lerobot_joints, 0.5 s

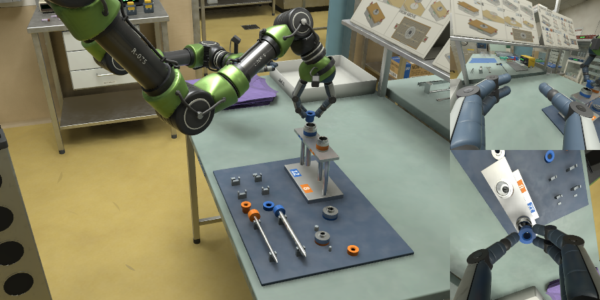R joints -8 29 87 -25 -88 -139, 666 -177 209, -3 4 -100, -79 61 5, 20, tips 0 -17 145, 12 20 146, -12 19 146. L joints 9 28 56 90 -93 -6, 733 101 242, 72 -70 0, -70 -72 0, 45, tips 0 32 145, 12 -31 146, -12 -31 146. Torso joints 739. Base. Camera -81 -1025 735, 43 75 -50, 86 -51 -2
{"right_j1.pos": -8.3, "right_j2.pos": 28.9, "right_j3.pos": 87.4, "right_j4.pos": -25.3, "right_j5.pos": -87.9, "right_j6.pos": -139.3, "right_grip.pos": 16, "right_thumb_x.pos": 0.0, "right_thumb_y.pos": -17.4, "right_thumb_z.pos": 144.8, "right_index_x.pos": 11.5, "right_index_y.pos": 20.2, "right_index_z.pos": 146.5, "right_middle_x.pos": -11.5, "right_middle_y.pos": 19.1, "right_middle_z.pos": 146.3, "left_j1.pos": 9.1, "left_j2.pos": 27.9, "left_j3.pos": 56.2, "left_j4.pos": 89.6, "left_j5.pos": -93.3, "left_j6.pos": -6.3, "left_grip.pos": 36, "left_thumb_x.pos": 0.0, "left_thumb_y.pos": 31.7, "left_thumb_z.pos": 145.3, "left_index_x.pos": 11.5, "left_index_y.pos": -30.8, "left_index_z.pos": 146.2, "left_middle_x.pos": -11.5, "left_middle_y.pos": -30.8, "left_middle_z.pos": 146.2, "t1.pos": 738.5, "forward.pos": 0.0, "left.pos": 0.0, "turn_left.pos": 0.0}

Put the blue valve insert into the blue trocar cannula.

{"right_j1.pos": -8.3, "right_j2.pos": 29.4, "right_j3.pos": 85.3, "right_j4.pos": -25.8, "right_j5.pos": -87.1, "right_j6.pos": -139.2, "right_grip.pos": 4, "right_thumb_x.pos": 0.0, "right_thumb_y.pos": -6.4, "right_thumb_z.pos": 140.8, "right_index_x.pos": 11.5, "right_index_y.pos": 8.4, "right_index_z.pos": 142.6, "right_middle_x.pos": -11.5, "right_middle_y.pos": 9.3, "right_middle_z.pos": 143.4, "left_j1.pos": 9.1, "left_j2.pos": 27.9, "left_j3.pos": 56.2, "left_j4.pos": 89.6, "left_j5.pos": -93.3, "left_j6.pos": -6.2, "left_grip.pos": 36, "left_thumb_x.pos": 0.0, "left_thumb_y.pos": 31.0, "left_thumb_z.pos": 145.8, "left_index_x.pos": 11.5, "left_index_y.pos": -30.9, "left_index_z.pos": 146.1, "left_middle_x.pos": -11.5, "left_middle_y.pos": -30.9, "left_middle_z.pos": 146.1, "t1.pos": 738.5, "forward.pos": 0.0, "left.pos": 0.0, "turn_left.pos": 0.0}
